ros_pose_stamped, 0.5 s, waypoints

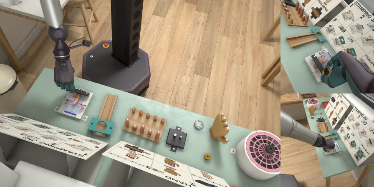R 550 262 53, 0 1 -100, 64 76 1, 14, tips 17 26 124, 15 66 125, 7 45 69, -10 42 62, -21 41 56. Base. Camera 848 812 942, -45 -30 -84, -64 76 7
pose: {position: {x: 0.5503, y: 0.2620, z: 0.0528}, orientation: {x: -0.343, y: -0.939, z: -0.003, w: 0.000}}
gripper: {position: 0.0142}
thumb: {thumb_x: 0.0171, thumb_y: 0.0263, thumb_z: 0.1245}
index: {index_x: 0.0151, index_y: 0.0662, index_z: 0.1250}
middle: {middle_x: 0.0065, middle_y: 0.0447, middle_z: 0.0692}
ring: {ring_x: -0.0096, ring_y: 0.0421, ring_z: 0.0617}
little: {little_x: -0.0214, little_y: 0.0408, little_z: 0.0556}
base: {forward: 0.0000, left: 0.0000, turn_left: 0.000}

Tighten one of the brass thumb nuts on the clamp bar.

pose: {position: {x: 0.5507, y: 0.2617, z: 0.0528}, orientation: {x: -0.344, y: -0.939, z: -0.003, w: 0.000}}
gripper: {position: 0.0044}
thumb: {thumb_x: 0.0003, thumb_y: 0.0339, thumb_z: 0.1236}
index: {index_x: 0.0309, index_y: 0.0591, index_z: 0.1242}
middle: {middle_x: 0.0064, middle_y: 0.0447, middle_z: 0.0692}
ring: {ring_x: -0.0097, ring_y: 0.0421, ring_z: 0.0610}
little: {little_x: -0.0212, little_y: 0.0408, little_z: 0.0557}
